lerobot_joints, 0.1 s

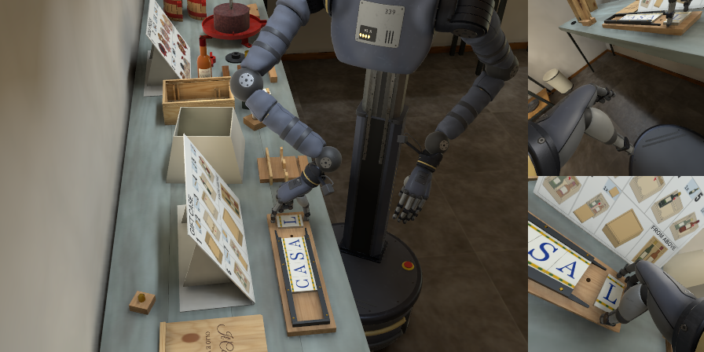R joints 53 18 -108 87 31 -95 149, 431 -126 817, 1 -1 -100, 49 -87 1, 57, tips 15 -3 124, 15 95 125, 6 44 64, -10 42 57, -22 41 51. L joints -47 21 -20 108 -29 -19 65, 187 149 772, 4 -31 -95, -99 -11 -1, 96, tips 15 12 123, 21 -106 124, 4 -106 125, -12 -107 122, -28 -104 102. Torso joints 861. Base. Camera 1643 316 1960, -73 -31 -61, -40 92 0
{"right_j1.pos": 52.9, "right_j2.pos": 18.0, "right_j3.pos": -107.9, "right_j4.pos": 86.6, "right_j5.pos": 31.4, "right_j6.pos": -94.5, "right_j7.pos": 149.2, "right_grip.pos": 59, "right_thumb_x.pos": 15.4, "right_thumb_y.pos": -2.5, "right_thumb_z.pos": 124.3, "right_index_x.pos": 14.9, "right_index_y.pos": 94.7, "right_index_z.pos": 125.5, "right_middle_x.pos": 6.2, "right_middle_y.pos": 44.3, "right_middle_z.pos": 64.1, "right_ring_x.pos": -9.7, "right_ring_y.pos": 42.4, "right_ring_z.pos": 56.6, "right_little_x.pos": -22.0, "right_little_y.pos": 41.2, "right_little_z.pos": 51.3, "left_j1.pos": -46.9, "left_j2.pos": 21.1, "left_j3.pos": -20.1, "left_j4.pos": 107.8, "left_j5.pos": -28.5, "left_j6.pos": -19.0, "left_j7.pos": 64.6, "left_grip.pos": 100, "left_thumb_x.pos": 15.1, "left_thumb_y.pos": 12.0, "left_thumb_z.pos": 123.1, "left_index_x.pos": 21.1, "left_index_y.pos": -105.7, "left_index_z.pos": 124.2, "left_middle_x.pos": 4.0, "left_middle_y.pos": -106.2, "left_middle_z.pos": 125.3, "left_ring_x.pos": -12.5, "left_ring_y.pos": -106.9, "left_ring_z.pos": 121.5, "left_little_x.pos": -28.1, "left_little_y.pos": -104.4, "left_little_z.pos": 102.2, "t1.pos": 860.6, "forward.pos": 0.0, "left.pos": 0.0, "turn_left.pos": 0.0}

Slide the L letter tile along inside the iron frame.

{"right_j1.pos": 52.9, "right_j2.pos": 18.0, "right_j3.pos": -107.9, "right_j4.pos": 86.6, "right_j5.pos": 31.3, "right_j6.pos": -94.5, "right_j7.pos": 149.2, "right_grip.pos": 62, "right_thumb_x.pos": 15.4, "right_thumb_y.pos": -4.3, "right_thumb_z.pos": 124.3, "right_index_x.pos": 15.0, "right_index_y.pos": 97.7, "right_index_z.pos": 125.4, "right_middle_x.pos": 6.1, "right_middle_y.pos": 43.3, "right_middle_z.pos": 71.1, "right_ring_x.pos": -9.7, "right_ring_y.pos": 40.4, "right_ring_z.pos": 63.6, "right_little_x.pos": -22.0, "right_little_y.pos": 40.2, "right_little_z.pos": 55.3, "left_j1.pos": -46.9, "left_j2.pos": 21.1, "left_j3.pos": -20.1, "left_j4.pos": 107.8, "left_j5.pos": -28.5, "left_j6.pos": -19.1, "left_j7.pos": 64.6, "left_grip.pos": 100, "left_thumb_x.pos": 15.1, "left_thumb_y.pos": 12.0, "left_thumb_z.pos": 123.1, "left_index_x.pos": 21.1, "left_index_y.pos": -105.7, "left_index_z.pos": 124.2, "left_middle_x.pos": 4.0, "left_middle_y.pos": -106.2, "left_middle_z.pos": 125.3, "left_ring_x.pos": -12.5, "left_ring_y.pos": -106.9, "left_ring_z.pos": 121.5, "left_little_x.pos": -28.1, "left_little_y.pos": -104.4, "left_little_z.pos": 102.2, "t1.pos": 860.6, "forward.pos": 0.0, "left.pos": 0.0, "turn_left.pos": 0.0}
